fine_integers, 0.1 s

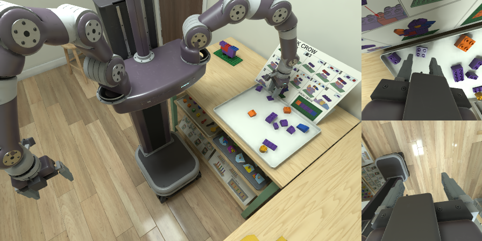R 238 -498 236, 0 0 -100, 0 -100 0, 94. L 268 581 58, 0 0 -100, 90 -43 0, 43. Base. Camera 654 -273 866, -51 32 -80, 55 83 -2
23843,-49844,23610,-31411,-2,24,9400,26770,58057,5822,26579,16742,-80,4288,0,0,0

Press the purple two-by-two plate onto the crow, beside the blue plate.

23851,-49841,23610,-31407,-2,16,9400,26792,58084,5325,26573,16750,-74,4288,2,2,0
